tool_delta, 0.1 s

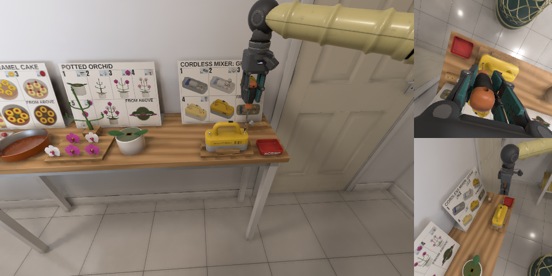R 156 269 596, -1 100 0, -99 -1 -15, 30. Camera 513, 0 61 79, 100 0 0

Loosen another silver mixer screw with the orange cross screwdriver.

R501500490500500500491
